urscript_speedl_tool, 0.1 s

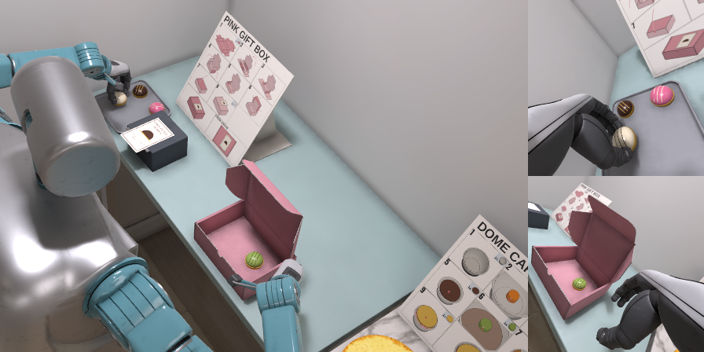R 164 1203 762, -13 97 18, 55 -8 83, 50, tips 15 14 124, 21 79 125, 4 79 125. L -255 1281 1407, 0 100 2, -37 2 -93, 32, tips 15 -22 124, 21 -70 125, 4 -70 125. Base. Camera 1319, 9 74 67, 99 -11 0

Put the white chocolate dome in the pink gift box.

speedl(in_tool([0.000, 0.000, 0.000, 0.00, 0.00, 0.00]), a=5) # right
rq_move(123) # right
set_thumb([0.000, 0.000, 0.000]) # right
set_index([0.000, 0.000, 0.000]) # right
set_middle([0.000, 0.000, 0.000]) # right
speedl(in_tool([0.001, -0.001, -0.063, 0.00, 0.00, 0.00]), a=5) # left
rq_move(209) # left
set_thumb([0.000, 0.000, 0.000]) # left
set_index([0.000, 0.000, 0.000]) # left
set_middle([0.000, 0.011, -0.003]) # left
set_base([0.000, 0.000, 0.00])
